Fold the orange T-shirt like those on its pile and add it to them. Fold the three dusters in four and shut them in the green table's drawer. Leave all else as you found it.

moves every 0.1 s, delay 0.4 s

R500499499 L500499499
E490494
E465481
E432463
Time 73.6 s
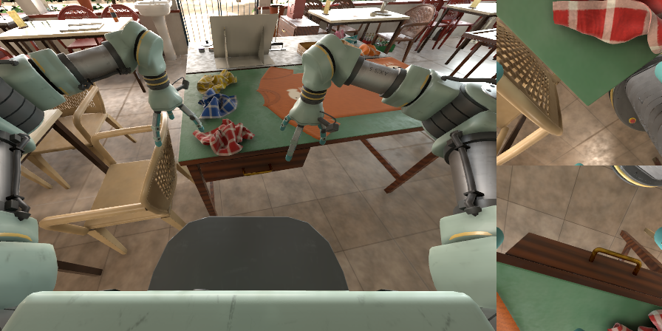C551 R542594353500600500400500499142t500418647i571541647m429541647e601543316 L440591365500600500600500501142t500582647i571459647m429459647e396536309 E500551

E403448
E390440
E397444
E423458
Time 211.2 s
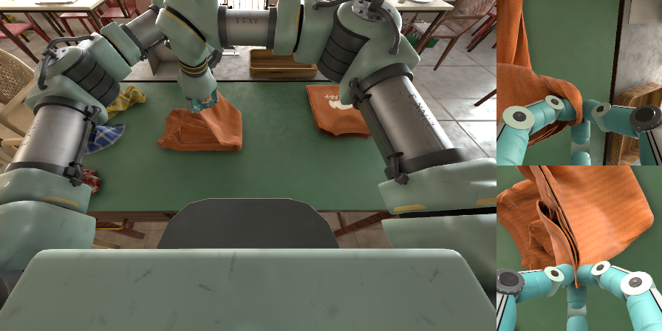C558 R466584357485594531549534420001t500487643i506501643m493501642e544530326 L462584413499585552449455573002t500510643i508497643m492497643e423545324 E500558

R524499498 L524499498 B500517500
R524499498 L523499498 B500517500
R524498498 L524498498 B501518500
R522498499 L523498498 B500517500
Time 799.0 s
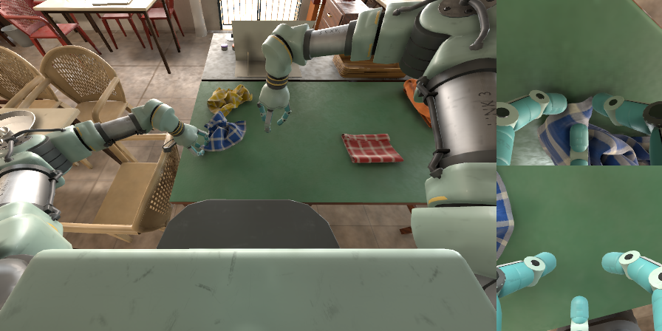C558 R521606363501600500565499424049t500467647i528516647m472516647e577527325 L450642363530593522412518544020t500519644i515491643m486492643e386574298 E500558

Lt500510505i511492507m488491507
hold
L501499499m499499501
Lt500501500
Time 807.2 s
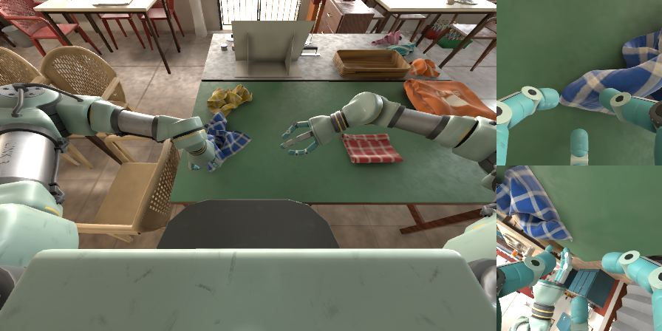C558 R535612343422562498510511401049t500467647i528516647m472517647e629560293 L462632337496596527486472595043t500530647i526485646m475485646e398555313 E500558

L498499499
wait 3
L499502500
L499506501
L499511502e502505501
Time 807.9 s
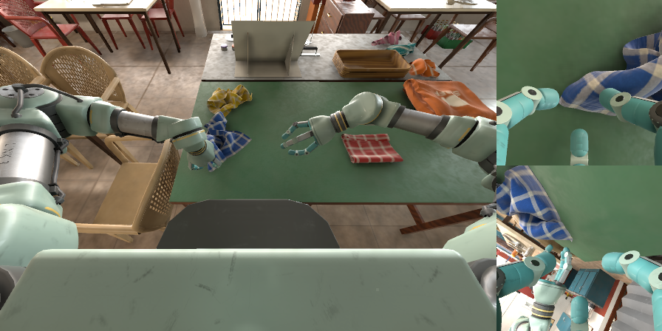C558 R535612343422562498510511401049t500467647i528516647m472517647e629560293 L462632337496596528486472595043t500530647i526485646m474485646e397555313 E500558

L499515503
L499518504
L498519504
L499516504
L499512502
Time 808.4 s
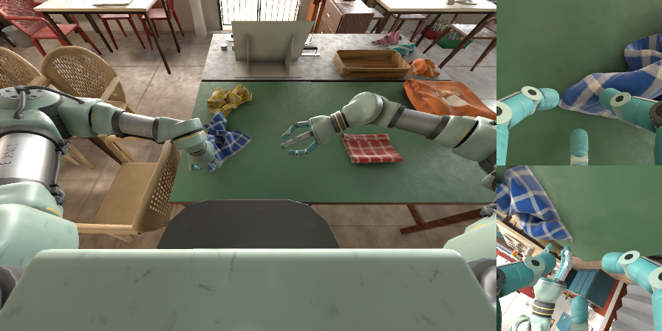C558 R535612343422562498510511401049t500467647i528516647m472517647e629560293 L462634338496596527486472595043t500530647i526485646m474485646e397556313 E500558

L499507501
hold
hold
hold
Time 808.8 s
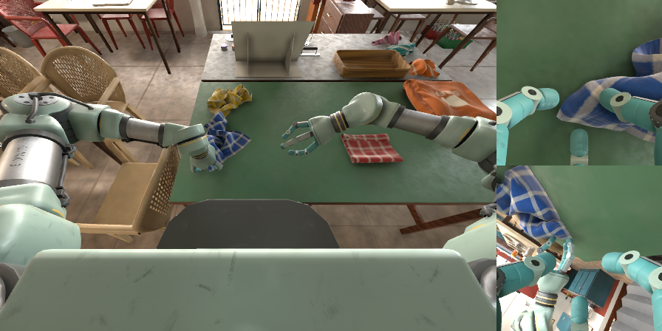C558 R535612343422562498510511401049t500467647i528516647m472517647e629560293 L461640339496596527486472595043t500530647i526485646m474485646e398559313 E500558

hold
Lt500497499i498501499m503501499
Lt500491497i490506497m510506497
L500500499t500484494i481511492m519511492
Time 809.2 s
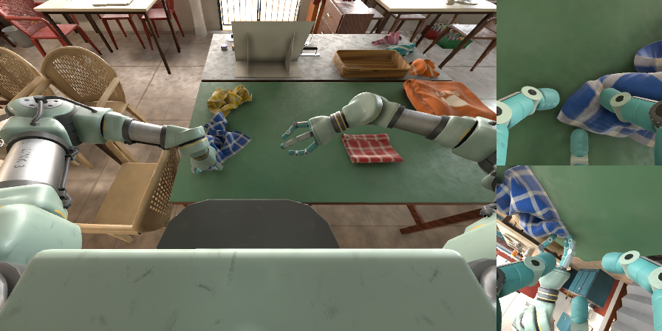C558 R535612343422562499510511401049t500467647i528516647m472517647e629560293 L461642340496596527486472595043t500530647i526485646m474485646e398561313 E500558

Lt500476489i471517483m529517483
Lt500479490i475514484m525514484
Lt500490497i489506495m511506495
Lt500500503i497500502m503500502
Lt500503503i501498503m499498503
Lt500501502i501499503m500498503
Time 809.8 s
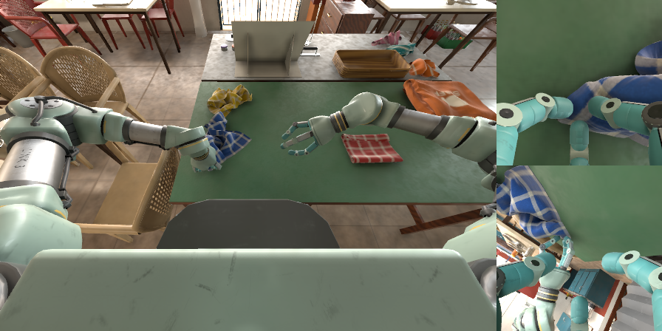C558 R535612343422562498510511401049t500467647i528516647m472517647e629560293 L461642340496596527486472595006t500514641i509495639m492495639e398561313 E500558

L499500499t500498502i499499503m501499503
Lt500499501i500499502m500499502
Lt500503502i503498503m497498503
Lt500508502i507496503m493495503
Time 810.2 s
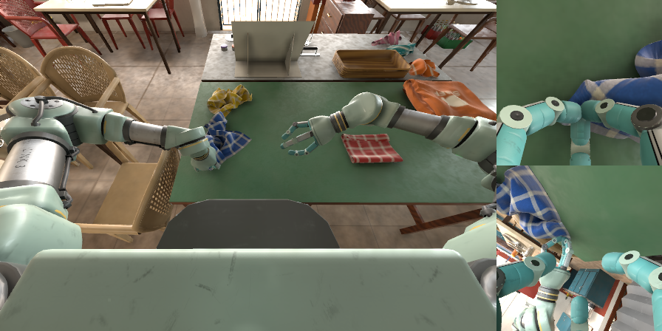C558 R535612343422562498510511401049t500467647i528516647m472517647e629560293 L461642340496596527486472595000t500510642i507497640m494498640e398561313 E500558

Lt500508502i508495503m491495503
hold
hold
L500499499t500497499i497502499m503502499
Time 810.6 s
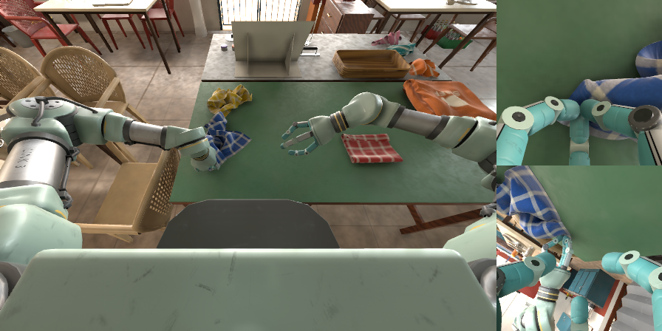C558 R535612343422562498510511401049t500467647i528516647m472517647e629560293 L461643340496596528486472595002t500510644i508496644m492496643e398561313 E500558

Lt500491496i489506494m512506494
Lt500484492i480511488m520511488
Lt500484492i480511487m520511487
Lt500488494i484509489m516509489
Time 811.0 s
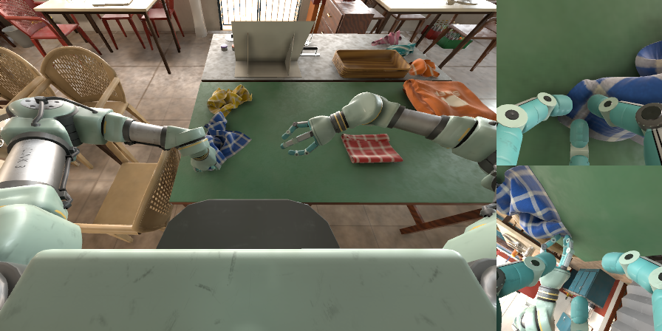C558 R535612343422562498510511401049t500467647i528516647m472517647e629560293 L461643340496596528486472595018t500518646i514492646m485492646e398561313 E500558

Lt500507504i505496504m495496504
Lt500498499i494503497m506503497
Lt500505504i506495505m494496505
Lt500498500i496501499m504501499
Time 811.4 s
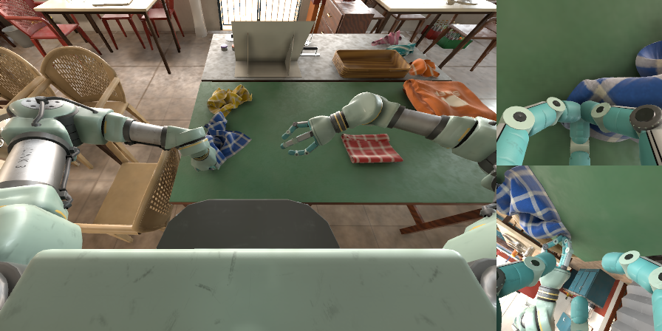C558 R535612343422562498510511401049t500467647i528516647m472517647e629560293 L461643340496596527486472595000t500508642i505498641m495498641e398561313 E500558

Lt500503503i503497504m496497504
Lt500495498i494504497m506503497
Lt500489494i486508491m514508491
Lt500479487i475515479m525514479
Lt500479486i474515477m526515477
Lt500477484i471516473m529516473
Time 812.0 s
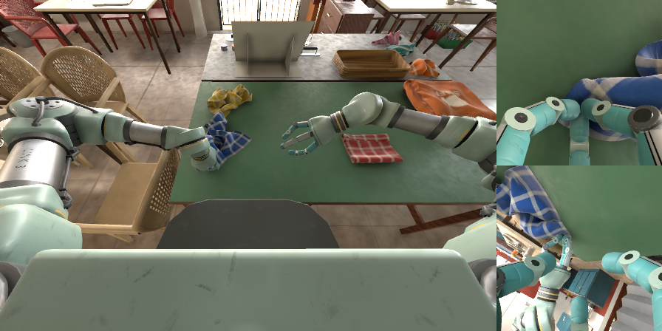C558 R535612343422562498510511401049t500467647i528516647m472517647e629560293 L461643340496596527486472595003t500511646i508495645m492496645e398561313 E500558

Lt500477483i471516472
Lt500501503i500499503m499499503
hold
Lm500499503
Lt500496501i496502501m503501501
Lt500495500i495502500m505502500
L499500499t500493499i494503499m505503499
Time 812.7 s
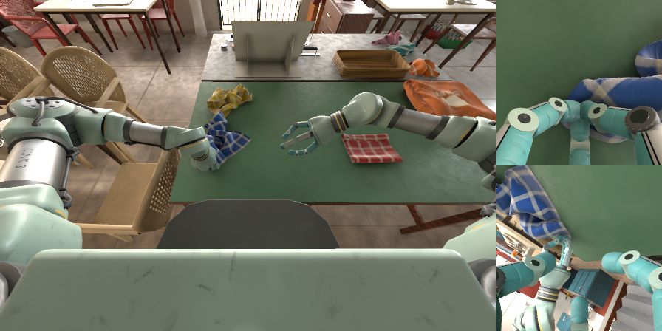C558 R535612343422562498510511401049t500467647i528516647m472517647e629560293 L461643340496596528486472595000t500507644i505498644m495498644e398561313 E500558

Lt500492499m507503499
Lt500485492i482510488m517509489
Lt500473482i469518473m530517474
Lt500465472i460523458m539523458
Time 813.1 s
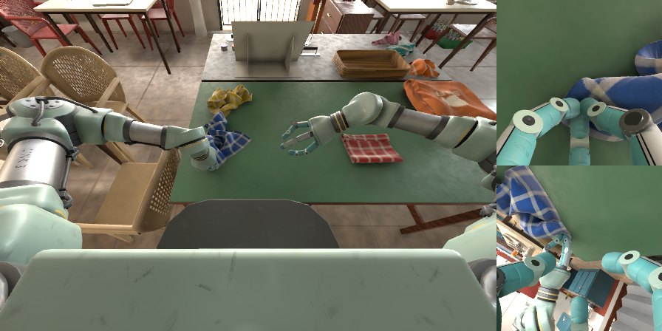C558 R535612343422562498510511401049t500467647i528516647m472517647e629560293 L461642340496596528486472595000t500508648i506497648m493497648e398561313 E500558

Lt500466474i460523459m539522460
hold
hold
L499499499499502500500
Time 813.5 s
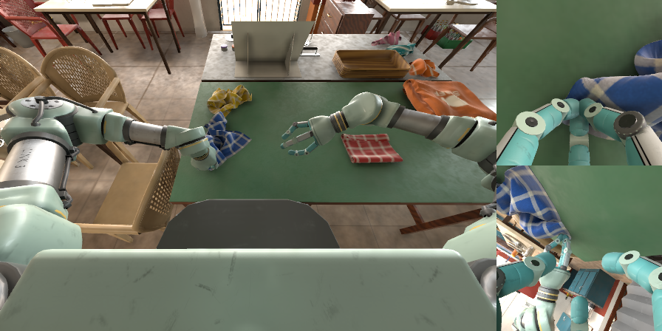C558 R535612343422562498510511401049t500467647i528516647m472517647e628560293 L461642340496596528486472595000t500506648i505497648m495497648e398561313 E500558

L499498499498504500500t500467475i462522461m538522461
L498495499497507499500t500475482i469518472m530518473
L498493499497509498500t500489492i485509489m514509489
L497491499497510498500t500508498i506497498m494497498
L497491499496510498500t500501499i501499499m499499499
L497491499496511499500t500508499i508495499m493495499
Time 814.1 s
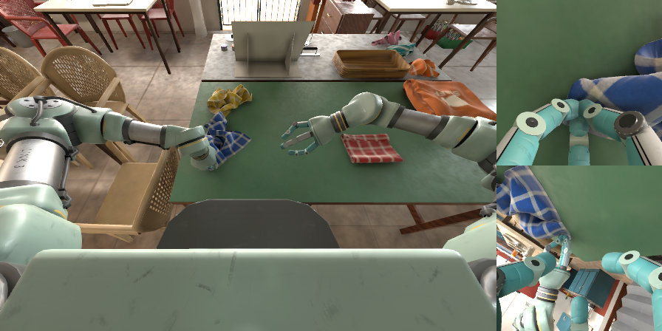C558 R535612343422562498510511401049t500467647i528516647m472517647e629560293 L461642340497596526488473596000t500505648i505497648m495497648e398561313 E500558

L497491499496511499500t500504500i504497500m496497500
L497491499496511498500t500510500i509495500m491495500
L498491499496511498500t500503500i504498500m496498500
L498491499496511498500t500508500i507496500m493496500
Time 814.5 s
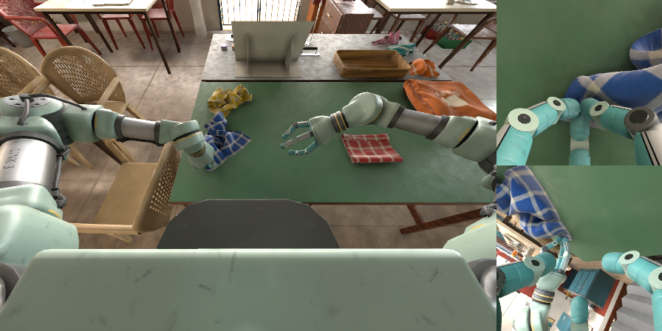C558 R535612343422562498510511401049t500467647i528516647m472517647e629560293 L461640340502597523498477597002t500509646i508496647m492496646e396559311 E500558

L498491499496511498500t500504500i504498500m496498500
L497491499496511499500t500507500i507496500m493496500
L497491499496511499500t500504500i504498500m496498500
L498491499496511499500t500506500i506497500m494497500
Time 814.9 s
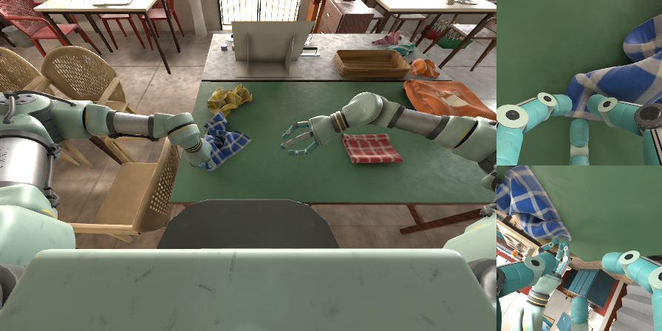C558 R535612343422562498510511401049t500467647i528516647m472517647e629560293 L460638339506598518510482598018t500517646i515492646m485492646e393556310 E500558

L498491499496511498500
L498492499496509498500t500504500i504498500m496497500
L498494499497507499500
L499496498
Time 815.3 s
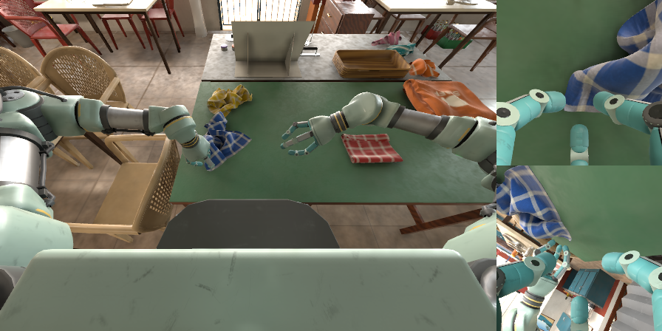C558 R535612343422562498510511401049t500467647i528516647m472517647e629560293 L459635339509599512522486596031t500524646i521488646m479488646e392554309 E500558

L499497498499503500500
L500498499500501500500
Le502496502
L500499499
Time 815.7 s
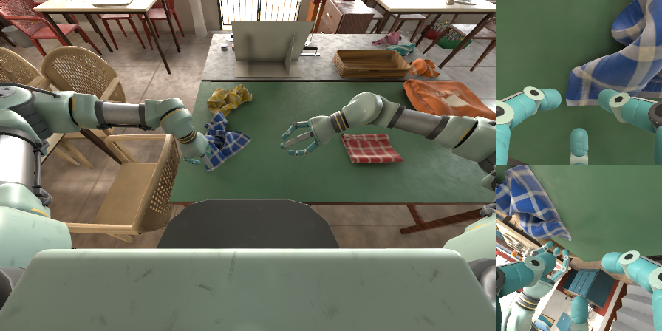C558 R535612343422562498510511401049t500467647i528516647m472517647e629560293 L459633339512599507532489594041t500529646i525486646m475486646e391552308 E500558

hold
hold
hold
hold
